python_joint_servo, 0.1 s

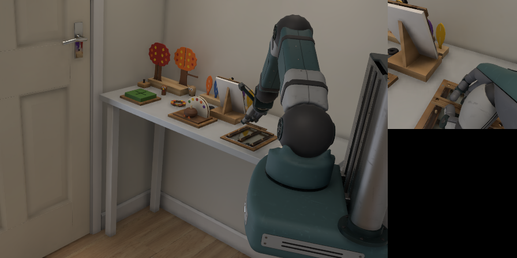R joints 79 59 80 -1 49, 230 -701 51, 50 -16 -85, -45 -89 -9, 2, tips 18 34 106, 18 58 108, 7 44 68. Torso joints 606. Base. Camera 129 915 681, 17 -91 -39, -97 -22 9
arm.servo_j([1.383, 1.023, 1.403, -0.025, 0.863])
arm.gripper.move(0.002)
arm.move_thumb(0.018, 0.034, 0.106)
arm.move_index(0.018, 0.058, 0.108)
arm.move_middle(0.007, 0.044, 0.068)
torso.move(0.606)
base.move(0.000, 0.000, 0.000)

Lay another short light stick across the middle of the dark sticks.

arm.servo_j([1.383, 1.033, 1.395, -0.021, 0.868])
arm.gripper.move(0.000)
arm.move_thumb(0.018, 0.036, 0.104)
arm.move_index(0.019, 0.055, 0.107)
